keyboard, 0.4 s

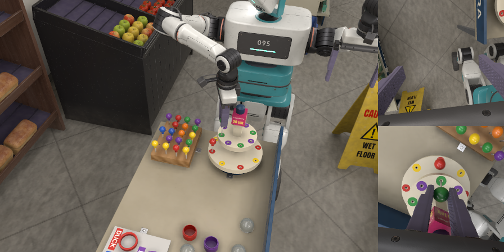R 121 834 922, 1 100 7, -10 -7 99, 25. L 530 674 942, 0 100 0, -97 0 25, 128. Base. Camera 1027, 0 68 73, 100 0 0

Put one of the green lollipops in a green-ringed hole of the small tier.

R> f16 w1 x4
